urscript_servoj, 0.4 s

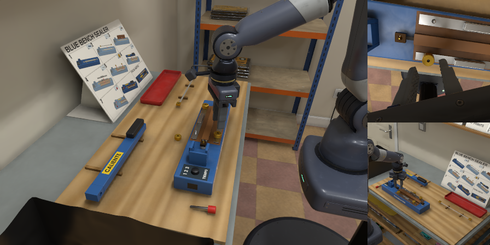R joints -13 22 96 0 62 167, 442 86 986, 0 0 -100, 43 -90 0, 34. Torso joints 488. Base. Camera 380 759 1408, 20 -82 -54, -97 -25 2
servoj([-0.2201, 0.3803, 1.6732, -0.0019, 1.0900, 2.9229])
rq_move(176)
set_torso([0.488])
set_base([0.000, 0.000, 0.0000])

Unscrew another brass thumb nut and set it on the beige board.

servoj([-0.2209, 0.4100, 1.6987, -0.0011, 1.0363, 2.9199])
set_base([0.000, 0.000, 0.0005])
